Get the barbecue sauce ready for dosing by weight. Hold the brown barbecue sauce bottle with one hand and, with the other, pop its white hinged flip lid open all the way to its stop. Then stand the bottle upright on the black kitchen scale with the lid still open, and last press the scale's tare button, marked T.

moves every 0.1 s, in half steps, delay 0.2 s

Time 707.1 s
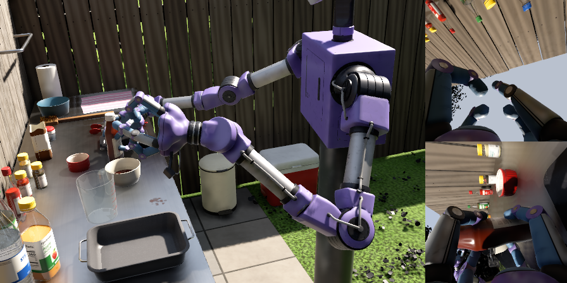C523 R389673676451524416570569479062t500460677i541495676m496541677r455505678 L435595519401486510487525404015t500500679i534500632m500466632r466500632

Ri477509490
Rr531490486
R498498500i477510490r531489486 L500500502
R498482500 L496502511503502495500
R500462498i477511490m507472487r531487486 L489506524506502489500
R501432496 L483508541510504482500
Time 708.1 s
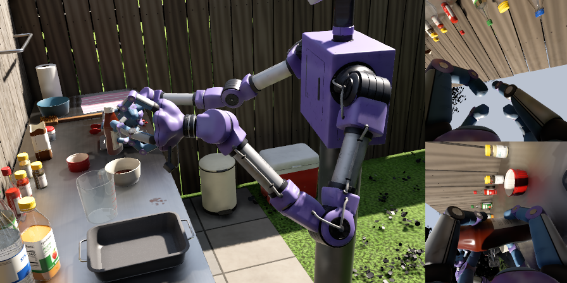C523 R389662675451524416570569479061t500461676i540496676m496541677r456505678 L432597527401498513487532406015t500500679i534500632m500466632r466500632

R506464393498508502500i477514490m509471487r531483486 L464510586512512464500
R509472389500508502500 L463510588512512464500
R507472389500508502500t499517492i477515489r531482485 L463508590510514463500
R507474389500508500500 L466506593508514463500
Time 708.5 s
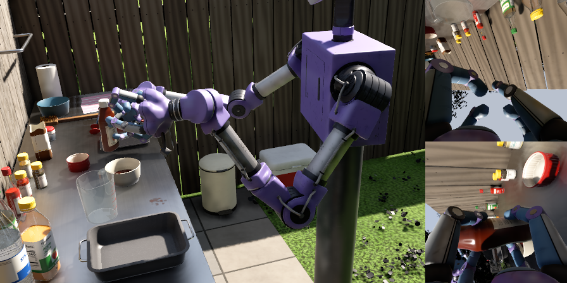C523 R390652656446525419569568475061t500461677i541497676m496542677r456505678 L424600545404519522489545411015t500500679i534500632m500466632r466500632

R506474391500508500500t499517492m510471486r531481485 L468506596508512463500
R506474391498508502500 L470506596508512463500
R506474393498508502500t499517493i477516490m511470486r531480485 L470504598506512462500
R505478405500508500500 L472504598506510462500
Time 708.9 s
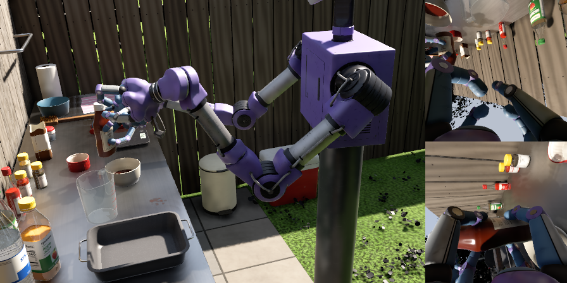C523 R391647633441525423567569471061t500461676i540497676m496542677r455504678 L417603565415541533493553416015t500500679i534500632m500466632r466500632

R506480422500506500500 L476504597505510464500
R505484444500504500500t499517493i477517489m512471486r531479485 L482504588503508468500
R502488460500504500500t499517493i477518489 L485502574504508472500
R502492480t499517493 L491502555502506480500
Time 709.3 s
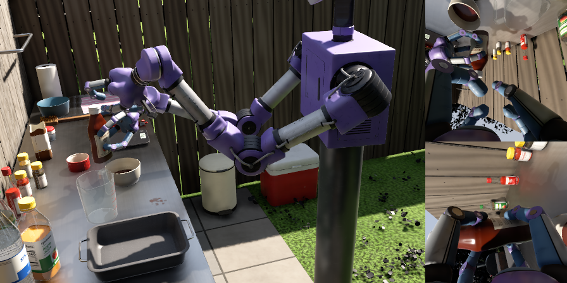C523 R393643613436524427565568466062t500461677i540497676m496542677r455504678 L411605586431560541502558419015t500500679i534500632m500466632r466500632

R502496492t499517493i477518489m513470486 L495502536503504486500
Rt498517493 L498500518
Rt498517493i477519489m514470486 L499498504500500498500
Rt498517493
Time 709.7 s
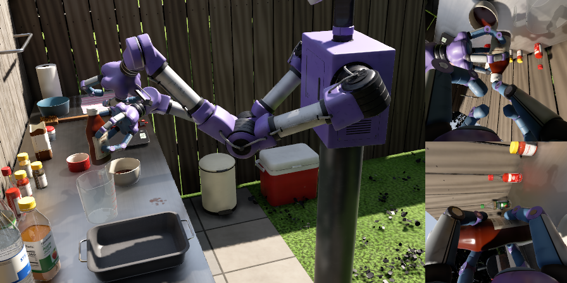C523 R393642607435524428564569465062t500461677i540498676m495542677r455504678 L409606598444569545508559419015t500500679i534500632m500466632r466500632

Rt498517493 L500500500
Rt498517493m515470486
Rt498517493 L497508504
Rt498517493 L494522509
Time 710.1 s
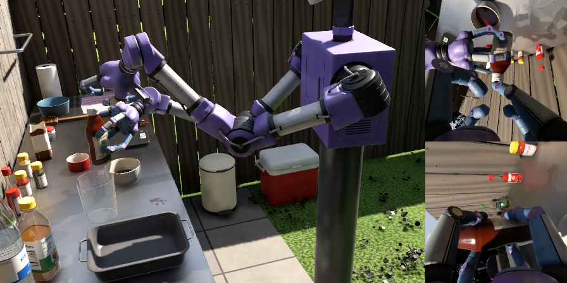C523 R393642608435524428564568465062t500461677i541498676m495542677r455504678 L409605599444570545508559419015t500500679i534500632m500466632r466500632

Rt498517493 L487532514
Rt498517493m516470486 L482536519
Rt498517493 L479528520
Rt498517493 L478516518
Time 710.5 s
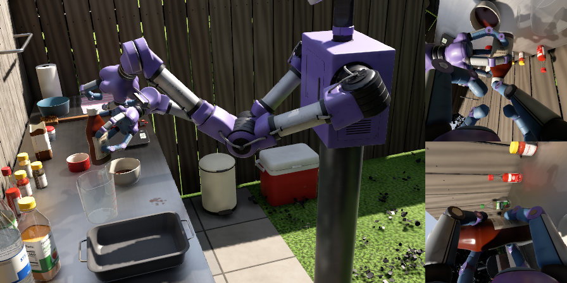C523 R393642608435524428564568465062t500461677i541498676m496542677r455504678 L406610601445570545508559419015t500500679i534500632m500466632r466500632

Rt498517493 L479500512
Rt498517493m517471485 L486490507
Rt498517493 L491486504
Rt498517493 L493482505
